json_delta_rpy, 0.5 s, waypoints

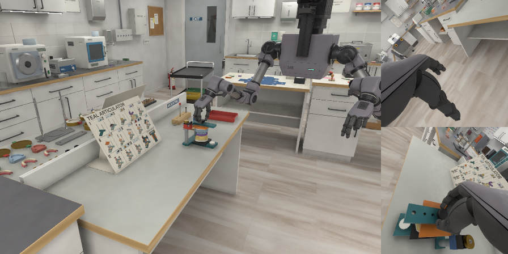R 630 -335 153, 1 -1 -100, 97 -25 1, 28, tips 16 25 124, 22 68 125, 5 69 125, -12 42 56, -27 39 52. L 470 360 214, 0 0 -100, -98 18 0, 96, tips 15 10 124, 26 -103 125, 5 -104 125, -11 -40 66, -27 -37 59. Base. Camera 1729 465 650, -72 -58 -37, -63 78 0

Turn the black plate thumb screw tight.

{"right": {"position": {"x": -1.6, "y": 0.0, "z": -0.1}, "rotation": {"roll": 0.5, "pitch": 0.0, "yaw": 68.4}, "grip": 0.31, "thumb": {"thumb_x": -1.0, "thumb_y": -0.9, "thumb_z": 0.0}, "index": {"index_x": 0.0, "index_y": 1.8, "index_z": 0.0}, "middle": {"middle_x": 0.0, "middle_y": 1.2, "middle_z": 0.0}, "ring": {"ring_x": 0.2, "ring_y": -2.0, "ring_z": 9.4}, "little": {"little_x": 0.2, "little_y": -1.6, "little_z": 7.0}}, "left": {"position": {"x": -0.1, "y": -0.4, "z": -0.1}, "rotation": {"roll": 0.1, "pitch": 0.0, "yaw": 0.0}, "thumb": {"thumb_x": 0.1, "thumb_y": 0.1, "thumb_z": 0.1}, "index": {"index_x": 0.1, "index_y": 0.0, "index_z": 0.0}, "middle": {"middle_x": 0.0, "middle_y": -0.5, "middle_z": 0.0}, "ring": {"ring_x": -0.1, "ring_y": 0.0, "ring_z": 0.1}, "little": {"little_x": -0.4, "little_y": -0.4, "little_z": -0.4}}}
